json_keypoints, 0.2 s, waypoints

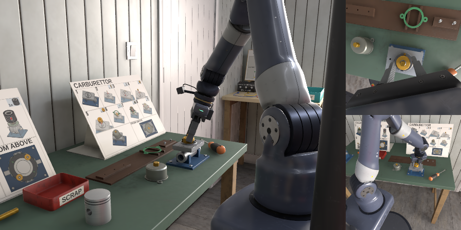R 455 -159 91, 26 19 -95, 60 -80 0, 46. Base. Camera -160 664 382, 63 -75 -21, -77 -64 0
{"arm": {"points": [423.7, -182.6, 204.7, 435.2, -133.2, 91.1, 475.0, -185.7, 91.4]}, "base": [0.0, 0.0, 0.000]}

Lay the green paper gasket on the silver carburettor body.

{"arm": {"points": [424.7, -183.2, 210.6, 424.8, -118.3, 97.1, 487.8, -200.9, 97.5]}, "base": [0.0, -0.1, 0.000]}
